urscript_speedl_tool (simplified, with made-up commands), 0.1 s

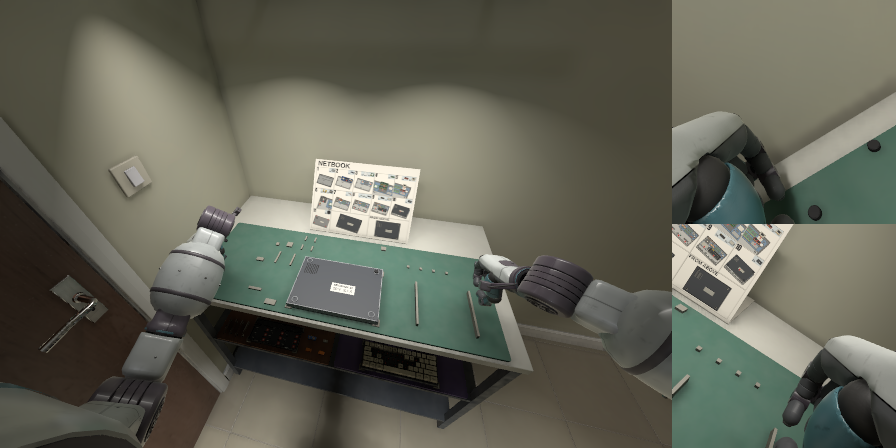R 394 579 387, 2 100 6, 22 -7 97, 4, tips 24 41 133, 26 76 135, 9 54 93. L -449 681 590, 2 100 4, 98 -1 -22, 6, tips 24 -39 133, 27 -78 135, 9 -54 93. Base. Head 13 41. Camera 722, 0 65 76, 100 0 0

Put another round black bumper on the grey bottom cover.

right: speedl(in_tool([0.000, 0.000, 0.000, 0.00, 0.00, 0.00]), a=5)
right: rq_move(246)
right: set_thumb([0.000, 0.000, 0.000])
right: set_index([0.000, 0.000, 0.000])
right: set_middle([0.000, 0.000, 0.000])
left: speedl(in_tool([0.043, 0.002, 0.029, 0.00, 0.00, 0.00]), a=5)
left: rq_move(242)
left: set_thumb([0.000, 0.000, 0.000])
left: set_index([0.000, 0.000, 0.000])
left: set_middle([0.000, 0.000, 0.000])
set_base([0.000, 0.000, 0.00])
set_head([0.00, 0.00])
